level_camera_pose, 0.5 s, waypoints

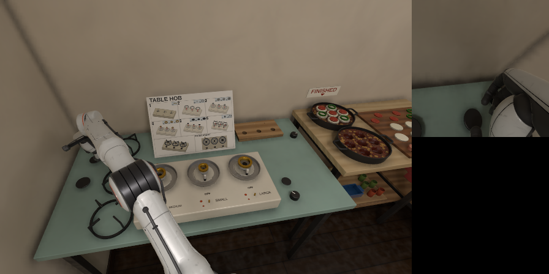R -551 726 671, 0 100 2, -79 -1 62, 31, tips 23 30 158, 23 103 159, 9 62 106, -14 57 94, -30 55 84. Base. Camera 762, 0 67 74, 100 0 0
R362681418500600502421499562031t500500500i500500500m500500500r500500500l500500500 B500500500

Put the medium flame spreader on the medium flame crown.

R362691419500600502421499561030r500500499
